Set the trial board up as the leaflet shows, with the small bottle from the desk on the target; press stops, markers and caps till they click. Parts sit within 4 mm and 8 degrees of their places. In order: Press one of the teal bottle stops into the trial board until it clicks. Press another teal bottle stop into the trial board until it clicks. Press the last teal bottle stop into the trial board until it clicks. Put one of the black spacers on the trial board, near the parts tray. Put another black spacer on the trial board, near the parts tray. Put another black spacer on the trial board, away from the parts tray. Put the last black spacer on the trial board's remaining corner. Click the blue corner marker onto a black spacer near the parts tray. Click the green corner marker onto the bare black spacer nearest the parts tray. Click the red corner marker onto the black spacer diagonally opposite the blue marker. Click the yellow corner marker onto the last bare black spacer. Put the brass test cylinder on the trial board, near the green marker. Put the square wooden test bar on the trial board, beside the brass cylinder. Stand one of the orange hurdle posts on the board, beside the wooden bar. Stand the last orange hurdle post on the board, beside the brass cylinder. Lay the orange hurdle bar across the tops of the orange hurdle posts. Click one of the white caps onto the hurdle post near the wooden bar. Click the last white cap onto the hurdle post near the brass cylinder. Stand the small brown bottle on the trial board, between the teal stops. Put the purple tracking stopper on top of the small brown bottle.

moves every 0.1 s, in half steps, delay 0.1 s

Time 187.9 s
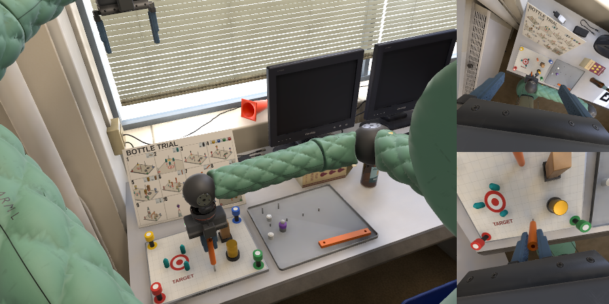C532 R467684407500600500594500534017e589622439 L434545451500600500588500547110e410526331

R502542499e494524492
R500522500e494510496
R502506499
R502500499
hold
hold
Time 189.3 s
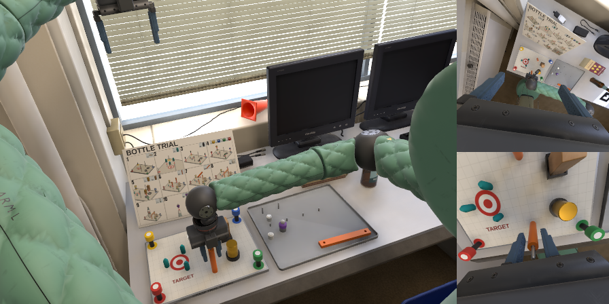C532 R467692408500600500594500534031e590627438 L434545451500600500588500547110e410526331

R502490499
R502476499
R502456499
R501430497
R502410499
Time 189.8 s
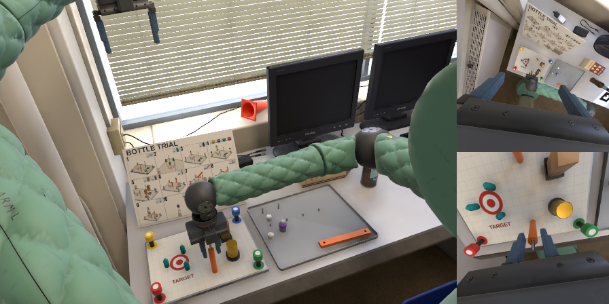C532 R467684408500600500594500534031e590623439 L434545451500600500588500547110e410526331

R506408499e496460509
R514422502500496500500e507462510
R533456504500492500500e521478507
R552488510500484500500e546494506
R575510516500476500500
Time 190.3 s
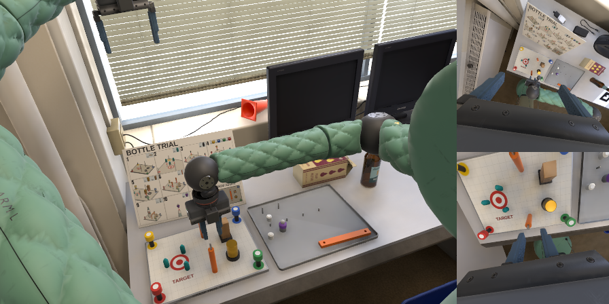C532 R473669409500600500592500540031e596615441 L434545451500600500588500547110e410526331

R592518519500470500500
R600524521500466500500
R598522520500464500500
R593522520499462498500e589496495
R588520519501462497500e584494494
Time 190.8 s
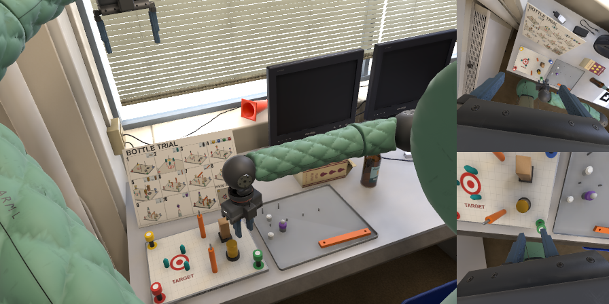C532 R495675414499600500578501563031e616616441 L435545451500600500588500547110e410526331

R585520518502462499500e582494490
R584520516500464500500
R585518518499464498500
R582518517499464498500
R582518517500462500500
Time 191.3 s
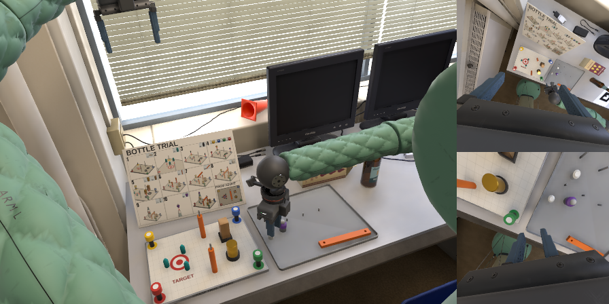C532 R520681420500600500549500587031e644613437 L435545451500600500588500547110e410526331

R581518515500462500500
R582518517502464499500e571488476
R582518517502464499500e570486474
R582518517500464500500e574488470
R587520517499462498500e572492466
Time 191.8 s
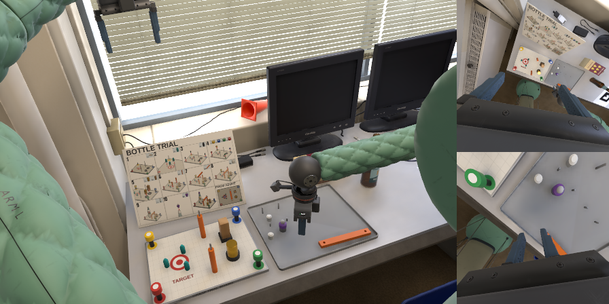C532 R539686424499600501521500598031e662610431 L435545451500600500588500547110e410526331

R590520520499462498500e575490462
R592522519502464499500e573490459
R596522521502464499500e576486455
R595522520500466500500
R581522515500472500500
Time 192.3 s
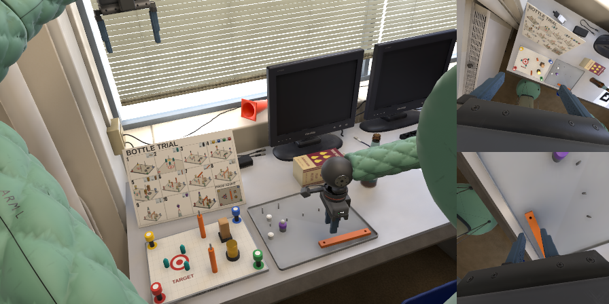C532 R563692430500600501487499599031e683606420 L435545451500600500588500547110e410526331

R562526512500482500500
R532538506502490499500
R517544503
R504536500500498500500
R501520497
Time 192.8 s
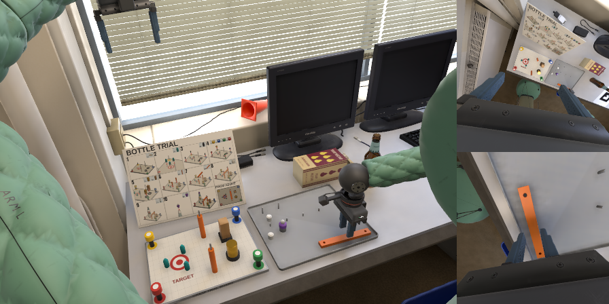C532 R575702432499600501475499597031e693606412 L434545451500600500588500547110e410526331

R498504496
hold
hold
hold
hold
hold
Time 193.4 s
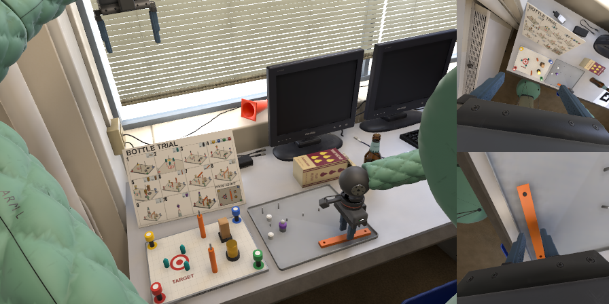C532 R575704432499600500475500597031e693607412 L435545451500600500588500547110e410526331

R496498497
hold
hold
R499496498
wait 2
R500508500
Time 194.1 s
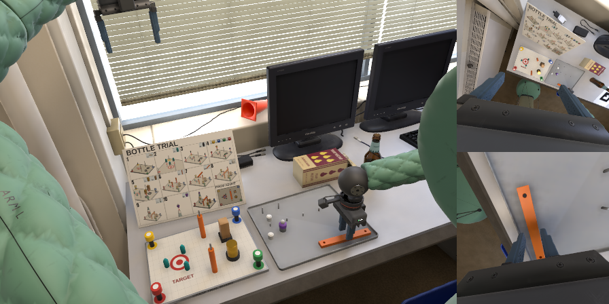C532 R574704432499600500475500597031e693608413 L435545451500600500588500547110e410526331

R500522500
R500528500
R500522500
R500510500
R499502498
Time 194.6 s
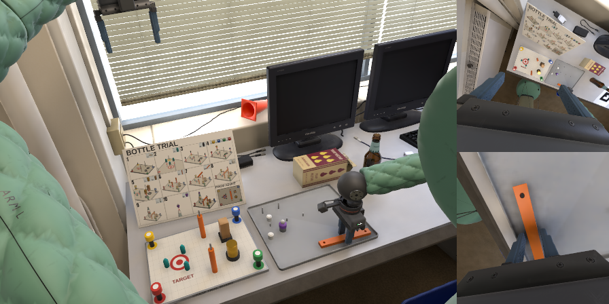C532 R575710433499600500475500597031e692610413 L435545451500600500588500547110e410526331

Re489496510
R498496496502500499478
hold
hold
hold
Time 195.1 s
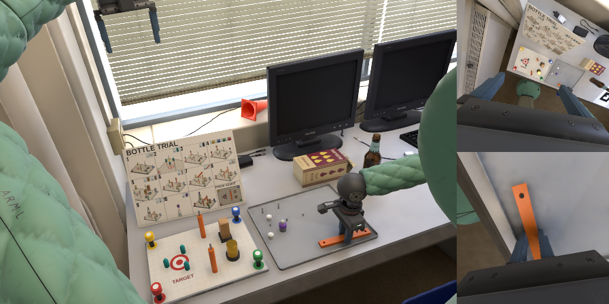C532 R574710433500600501475499597021e691609414 L435545451500600500588500547110e410526331

hold
hold
R497480499
R492462497
R470442495500508500500
R447430493499516498500
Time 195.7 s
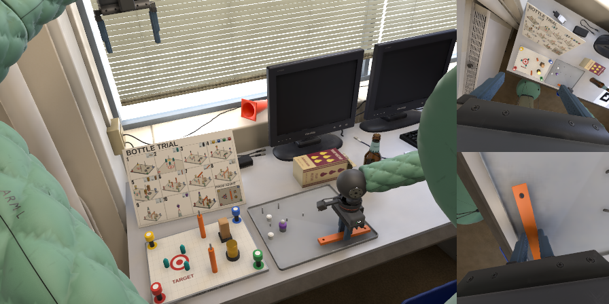C532 R573705433500600501476499597021e691608414 L435545451500600500588500547110e410526331

R420432493499526498500
R403444493500532500500
R397458491500534500500e410510556
R396464489500538500500e404512555
R402468491501540502500e405514547
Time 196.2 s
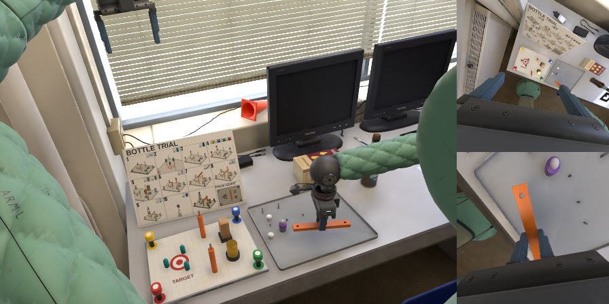C532 R548690431500600500505500600021e672609427 L434545451500600500588500547110e410526331

R404470492501538502500e407516542
R408470490500538500500e405516539
R408472490500538500500e403516535
R411472491501538502500e408510530
R411472491501538502500
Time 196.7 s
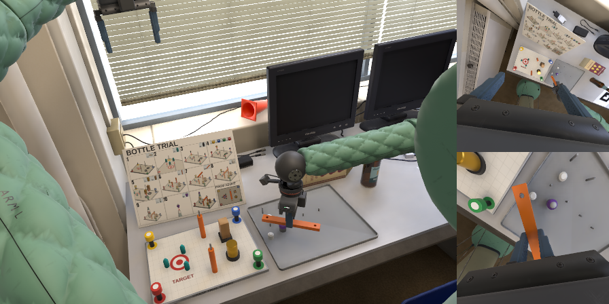C532 R527684430500600500536500593021e654611434 L435545451500600500588500547110e410526331

R412472490500538500500
R413472492500538500500
R411472493501538502500
R411472491501538502500e404506514
R406470491501540502500e401506512
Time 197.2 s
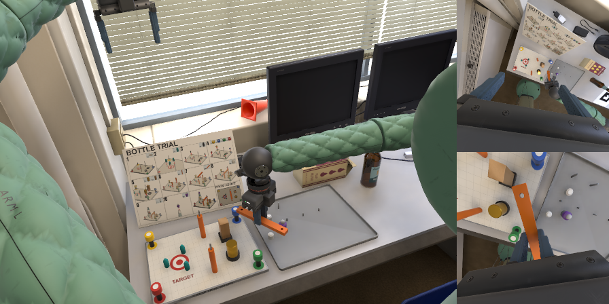C532 R503678428500600500566500575021e631613440 L435545451500600500588500547110e410526331

R408470490500538500500e399504508
R403470490500538500500e393506505
R397470491501538502500e391504501
R394472490501538502500e386502497
R394478490501536502500
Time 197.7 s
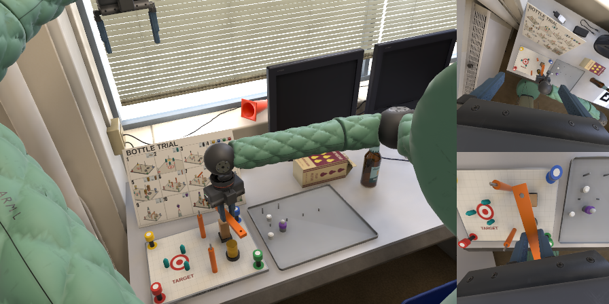C532 R478671427500600500588500548021e606613442 L434545451500600500588500547110e410526331

R415498491500528500500
R443520493500518500500
R471526496
R490520498501502502500
hold
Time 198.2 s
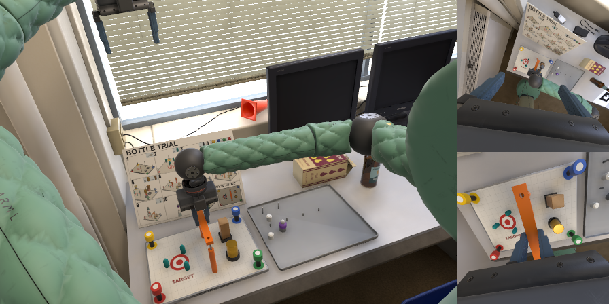C532 R461674425500600500595500531021e587615440 L434545451500600500588500547110e410526331

R504502498
hold
hold
R502496499
hold
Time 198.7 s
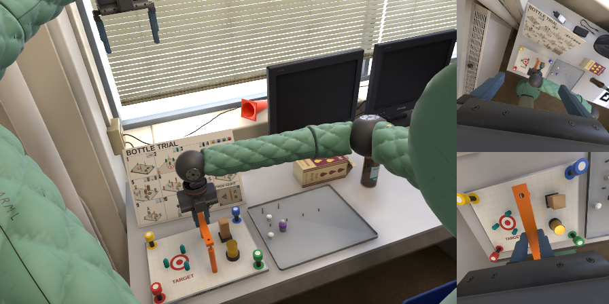C532 R461675425500600500595500531021e587616440 L434545451500600500588500547110e410526331

R504496500
R506496499
hold
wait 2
R502498499
R504502498500502500500
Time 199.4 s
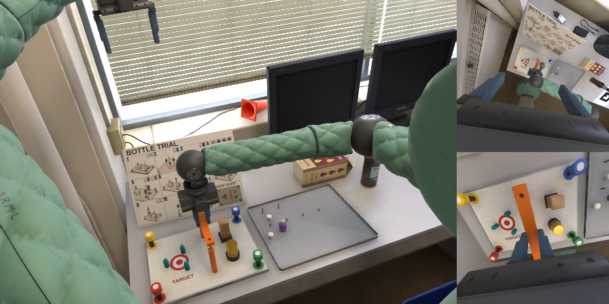C532 R462675425500600500595500531021e587616440 L434545451500600500588500547110e410526331

R504506498
R501508497
R501508497
R502506499
R502506499
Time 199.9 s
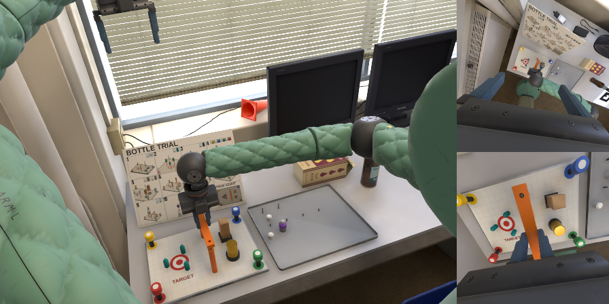C532 R462677425500600500595500530021e587617440 L434545451500600500588500547110e410526331

R502508499
R502510499
R502508499
R502508499
R502508499
